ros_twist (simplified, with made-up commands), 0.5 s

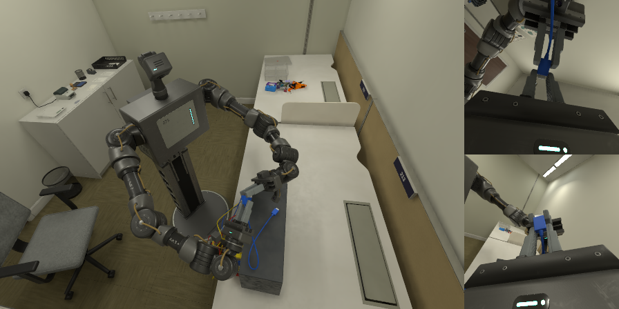R 652 -130 475, -27 89 38, 79 -2 62, 20. L 633 -110 498, -20 -95 22, 79 -2 62, 20. Base. Camera 924 -430 1127, -51 49 -71, 75 66 -9

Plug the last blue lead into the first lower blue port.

right_twist: {linear: {x: 0.000, y: 0.000, z: 0.000}, angular: {x: 0.00, y: 0.00, z: 0.00}}
right_gripper: {position: 0.000}
left_twist: {linear: {x: 0.001, y: 0.000, z: -0.001}, angular: {x: -0.01, y: 0.00, z: 0.00}}
left_gripper: {position: 0.033}
cmd_vel: {linear: {x: 0.000, y: 0.000}, angular: {z: 0.000}}
